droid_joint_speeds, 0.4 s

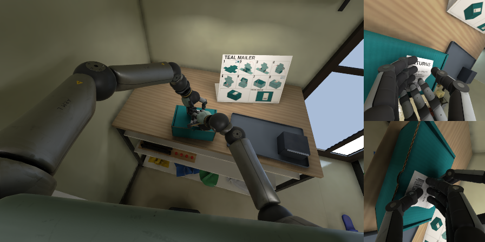R joints 11 7 -22 96 -27 -59 24, 612 -29 954, 57 31 -76, 66 37 65, 6, tips 0 -12 144, 23 12 146, 0 12 147, -23 12 146. L joints 81 9 -112 55 -40 18 -115, 674 -33 972, 12 -46 -88, 16 -86 48, 28, tips 0 23 145, 23 -23 147, 0 -22 147, -23 -26 147. Torso joints 904. Base. Head 6 54. Camera 126 8 1621, 58 6 -82, 10 -99 0

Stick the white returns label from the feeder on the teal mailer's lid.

[0.00, -0.01, 0.00, 0.01, 0.00, -0.02, 0.00, 0.79, 0.000, -0.002, 0.000, 0.000, 0.000, 0.000, 0.000, 0.000, 0.000, 0.000, 0.000, 0.000, -0.04, 0.01, -0.01, 0.01, 0.05, -0.05, -0.02, 0.78, 0.000, 0.000, 0.000, 0.000, 0.000, 0.000, 0.000, 0.000, 0.000, 0.000, 0.008, 0.000, 0.000, 0.000, 0.000, 0.000, 0.00, 0.00]
